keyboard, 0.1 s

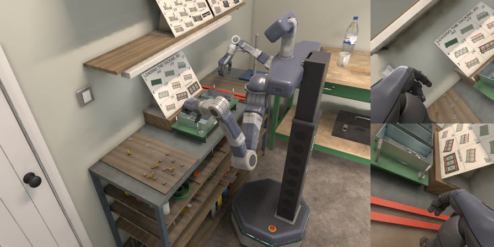R 229 885 1881, 0 100 0, -81 0 -58, 49, tips 15 18 125, 24 80 125, 6 83 125, -10 40 66, -21 39 60. L -31 726 1123, -32 88 36, 58 48 -65, 51, tips 15 -2 124, 14 -92 125, 6 -44 74, -10 -40 66, -21 -39 59. Base. Camera 1038, -4 57 82, 100 7 0

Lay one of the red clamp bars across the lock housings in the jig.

R> a8 f7 s3 q5 x15 middle 0 -4 0
